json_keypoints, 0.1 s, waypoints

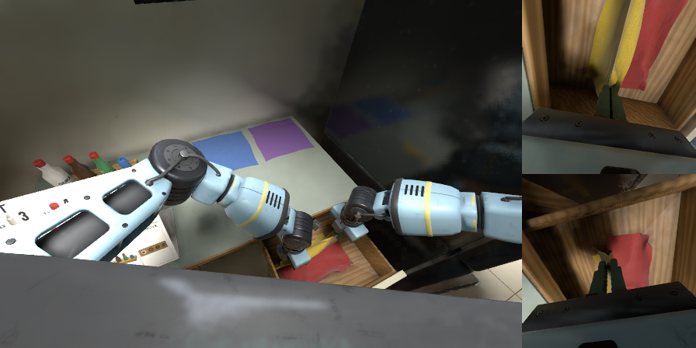R 424 -241 753, 0 0 -100, -88 -47 0, 8. L 330 -67 753, -1 -1 -100, -88 -47 1, 2. Base. Head 5 50. Camera 129 7 1406, 64 6 -77, 9 -100 0
{"right": {"points": [423.5, -241.4, 873.5, 436.6, -234.8, 753.5, 411.6, -248.2, 753.4]}, "left": {"points": [331.3, -66.7, 873.4, 320.6, -72.6, 753.6, 339.7, -62.3, 753.3]}, "base": [0.0, 0.0, 0.000], "head": [0.089, 0.872]}

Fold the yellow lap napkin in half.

{"right": {"points": [410.1, -251.7, 864.7, 422.3, -245.6, 744.8, 399.7, -257.8, 744.6]}, "left": {"points": [318.4, -76.0, 864.5, 307.6, -81.6, 744.6, 326.0, -71.8, 744.3]}, "base": [0.1, -0.1, 0.000], "head": [0.077, 0.868]}
